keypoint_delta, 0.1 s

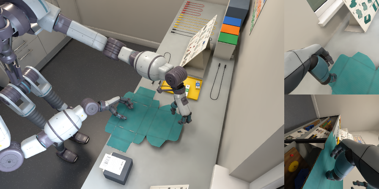R -110 1077 699, 73 63 -25, 39 -8 92, 60, tips 20 18 153, 29 98 155, 5 98 155. L 181 954 589, -12 99 11, -60 -16 78, 40, tips 21 -28 153, 30 -88 155, 6 -88 154. Base. Camera 1878, -1 79 61, 100 1 0

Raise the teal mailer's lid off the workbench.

R501508499497501496500502505t506500500i503501501m500500500 L527518489482497497503501506t500500500i500500500m500500500 B500500500
